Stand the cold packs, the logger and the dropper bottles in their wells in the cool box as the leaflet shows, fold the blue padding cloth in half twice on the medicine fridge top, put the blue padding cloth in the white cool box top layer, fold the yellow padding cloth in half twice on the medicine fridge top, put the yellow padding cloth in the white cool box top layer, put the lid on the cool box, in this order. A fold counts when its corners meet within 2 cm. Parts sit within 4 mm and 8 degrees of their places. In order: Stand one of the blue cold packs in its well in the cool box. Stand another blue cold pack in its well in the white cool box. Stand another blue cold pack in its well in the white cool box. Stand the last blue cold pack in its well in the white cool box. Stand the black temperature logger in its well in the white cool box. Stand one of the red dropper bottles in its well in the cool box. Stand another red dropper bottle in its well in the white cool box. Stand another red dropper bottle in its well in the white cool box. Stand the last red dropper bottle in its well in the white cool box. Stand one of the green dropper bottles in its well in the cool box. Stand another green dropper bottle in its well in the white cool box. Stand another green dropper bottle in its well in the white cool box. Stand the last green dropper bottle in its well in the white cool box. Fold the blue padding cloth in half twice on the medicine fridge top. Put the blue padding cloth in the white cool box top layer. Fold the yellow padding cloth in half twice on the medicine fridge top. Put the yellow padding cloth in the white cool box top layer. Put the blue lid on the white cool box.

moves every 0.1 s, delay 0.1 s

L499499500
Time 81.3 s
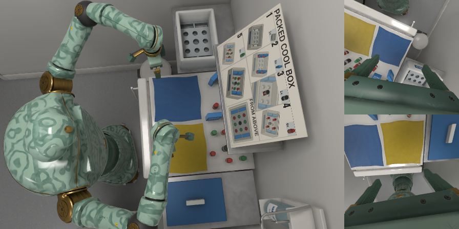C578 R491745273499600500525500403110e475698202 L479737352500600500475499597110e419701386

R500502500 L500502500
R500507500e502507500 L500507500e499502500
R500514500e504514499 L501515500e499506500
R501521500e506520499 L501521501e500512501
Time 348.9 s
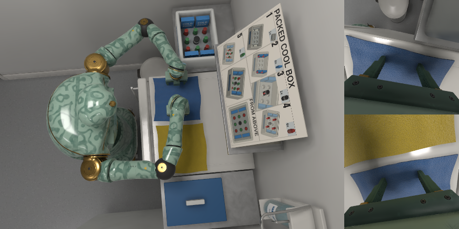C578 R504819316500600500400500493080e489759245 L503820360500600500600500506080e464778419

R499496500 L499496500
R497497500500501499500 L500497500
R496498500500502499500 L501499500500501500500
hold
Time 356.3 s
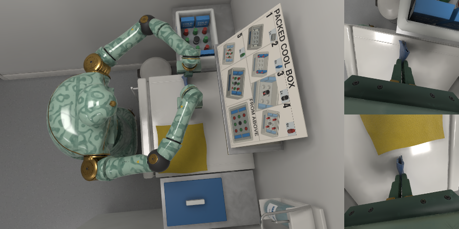C578 R516791318500600500400500495005e484743253 L516791361499600500600501505004e469757410

hold
hold
hold
hold
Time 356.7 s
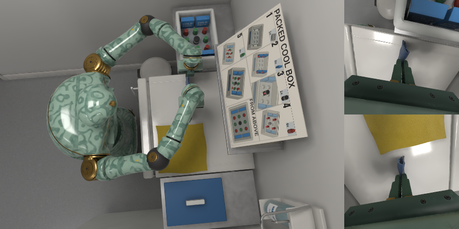C578 R518790318500600500400500495005e483742254 L518790361500600500600500505004e469757409

L499500500
hold
L499500500
hold
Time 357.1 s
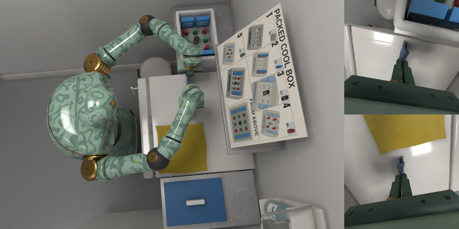C578 R518790318500600500400500495005e483742254 L518790361499600500600501505004e469757409

hold
hold
hold
hold
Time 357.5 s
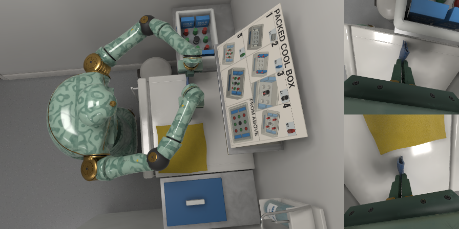C578 R518790318500600500400500495005e483742254 L518790361499600500600501505004e469757409

hold
hold
hold
R495501500501500499500 L494501500500500499500
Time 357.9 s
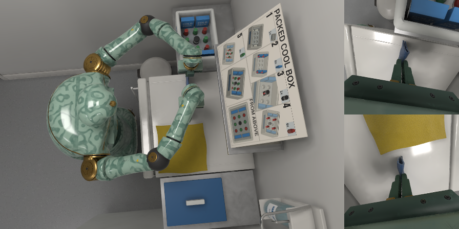C578 R518790318500600500400500495005e483742254 L518790361499600500600501505004e469757409

R489503499501500498500 L489503500501500498500
R483505499501500497500 L484505499501500497500
R480506499501500497500 L481507499500500497500
R479508499500500497500 L479509499500500497500
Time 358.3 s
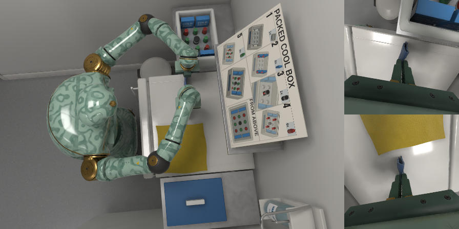C578 R515791318503600501400503495005e484742250 L515791361502600501600498505004e468758412

R480510498500500497500 L480510499500500497500
R480511498500500497500 L481511499500500497500
R481512499501500497500 L481512499500500497500
R482512499501500497500 L482512499500500496500
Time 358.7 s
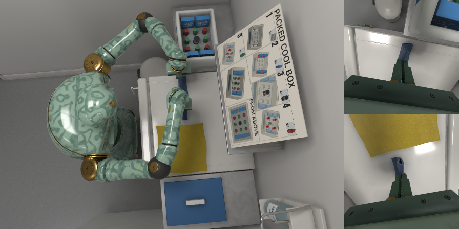C578 R506795317508600501400508495005e484743245 L506796360507600501600493505004e464763417

R482513499500500497500 L482513499500500496500
R481513499500500497500 L482513498501500497500
R482514499500500496500 L482514499501500497500
R482514498501500496500 L483514499500500497500
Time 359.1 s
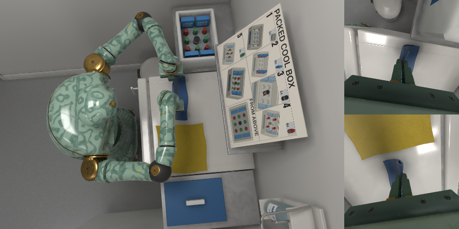C578 R499801316513599502401513495004e485745243 L499802360513599501599487505004e462768421

R483514498501500496500 L483514499500500497500
R483514499500500497500 L483514499500500496500
R483515499500500497500 L483515499500500496500
R484515499500500496500 L484515499500500496500
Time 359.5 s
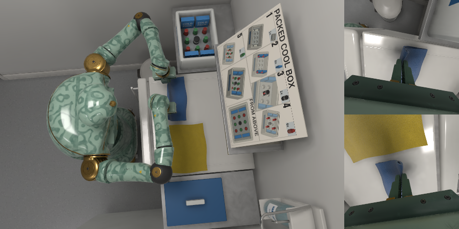C578 R492806315518598503402518496004e486748242 L493807359517599502598483505004e459772424

R484515499500500496500 L485515499501500496500
R485514499500500496500 L486514499501500497500
R487512499501500497500 L488512500500500497500
R491508499501500498500 L491509500
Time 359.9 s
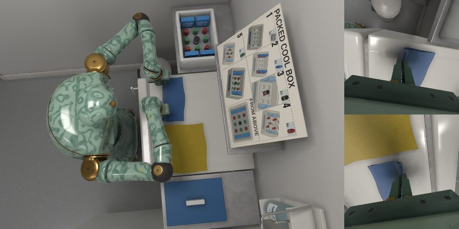C578 R485814315524597503403524496004e487750243 L486814359523597503597477505004e457776425

R494505500500500498500 L494505499500500498500
R497502500 L496502499
hold
hold
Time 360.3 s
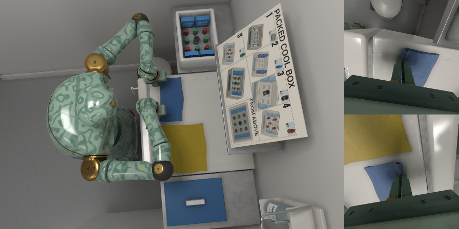C578 R483816315526596503404526496004e487751244 L483817358526597503596474505004e456778426

L500500500
hold
hold
R499500500500500500510 L500499500500500500510
hold
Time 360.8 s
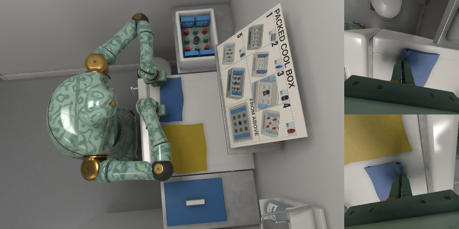C578 R483816315526596503404526496004e487751244 L483817358526597503597474505004e456778426

hold
L499500500
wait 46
R499499499 L499499500
R497500499500500501500e501504500 L497499499500500501500
R495500499500500503506e502507499 L495499499500500503506
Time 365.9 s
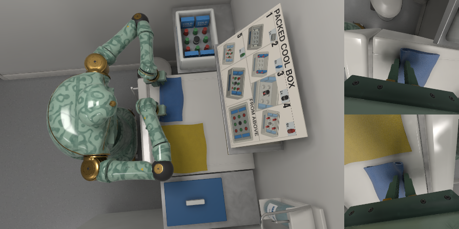C578 R482816315526596503404526496014e487751244 L483817358525597503597474505014e456778426

R493500499499500504500e502505498 L493499499499500504500
R492500499499500505512e501503499 L491500499499501505508
R490500500499500506500 L490500500500501506500
R489500499500500507506 L489500499500500507506
